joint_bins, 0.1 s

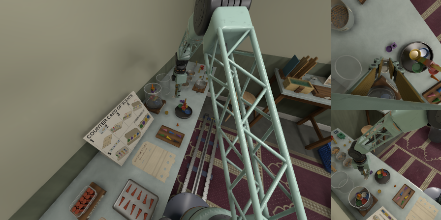R joints -32 54 81 0 45 83, 808 485 93, 0 0 -100, -78 -63 0, 22. Torso joints 154. Base. Camera 50 244 781, 59 28 -76, 43 -90 0

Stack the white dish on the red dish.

128 126 130 128 128 114 17 128 128 128 128
